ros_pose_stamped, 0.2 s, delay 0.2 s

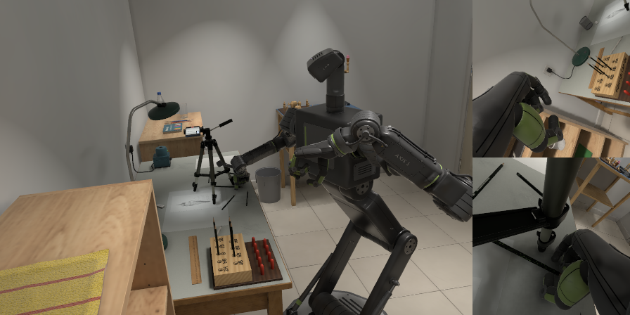R 116 -629 -4, 9 -15 -98, -67 -74 5, 9, tips 18 30 106, 18 64 107, 7 43 74, -10 40 66, -22 39 59. L 389 273 418, 34 -12 -93, -40 88 -26, 10, tips 18 -29 106, 18 -64 108, 7 -44 74, -10 -40 66, -21 -39 60. Base. Camera 952 1002 837, -43 -83 -34, -87 48 -8
right_pose: {position: {x: 0.1155, y: -0.6285, z: -0.0036}, orientation: {x: 0.929, y: -0.359, z: 0.068, w: 0.055}}
right_gripper: {position: 0.0091}
right_thumb: {thumb_x: 0.0177, thumb_y: 0.0296, thumb_z: 0.1060}
right_index: {index_x: 0.0176, index_y: 0.0642, index_z: 0.1074}
right_middle: {middle_x: 0.0066, middle_y: 0.0434, middle_z: 0.0737}
right_ring: {ring_x: -0.0099, ring_y: 0.0400, ring_z: 0.0656}
right_little: {little_x: -0.0215, little_y: 0.0390, little_z: 0.0591}
left_pose: {position: {x: 0.3890, y: 0.2728, z: 0.4175}, orientation: {x: -0.227, y: 0.957, z: -0.100, w: 0.153}}
left_gripper: {position: 0.0095}
left_thumb: {thumb_x: 0.0177, thumb_y: -0.0295, thumb_z: 0.1064}
left_index: {index_x: 0.0179, index_y: -0.0642, index_z: 0.1075}
left_middle: {middle_x: 0.0065, middle_y: -0.0438, middle_z: 0.0741}
left_ring: {ring_x: -0.0097, ring_y: -0.0401, ring_z: 0.0660}
left_little: {little_x: -0.0210, little_y: -0.0387, little_z: 0.0596}
base: {forward: 0.0000, left: 0.0000, turn_left: 0.000}

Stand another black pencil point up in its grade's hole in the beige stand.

right_pose: {position: {x: 0.1157, y: -0.6283, z: -0.0033}, orientation: {x: 0.929, y: -0.359, z: 0.068, w: 0.056}}
right_gripper: {position: 0.0017}
right_thumb: {thumb_x: 0.0177, thumb_y: 0.0345, thumb_z: 0.1060}
right_index: {index_x: 0.0186, index_y: 0.0592, index_z: 0.1074}
right_middle: {middle_x: 0.0066, middle_y: 0.0437, middle_z: 0.0735}
right_ring: {ring_x: -0.0100, ring_y: 0.0400, ring_z: 0.0657}
right_little: {little_x: -0.0214, little_y: 0.0388, little_z: 0.0593}
left_gripper: {position: 0.0098}
left_thumb: {thumb_x: 0.0177, thumb_y: -0.0292, thumb_z: 0.1063}
left_index: {index_x: 0.0179, index_y: -0.0641, index_z: 0.1075}
left_middle: {middle_x: 0.0065, middle_y: -0.0433, middle_z: 0.0737}
left_ring: {ring_x: -0.0098, ring_y: -0.0401, ring_z: 0.0661}
left_little: {little_x: -0.0207, little_y: -0.0387, little_z: 0.0596}
base: {forward: -0.0001, left: -0.0001, turn_left: 0.000}
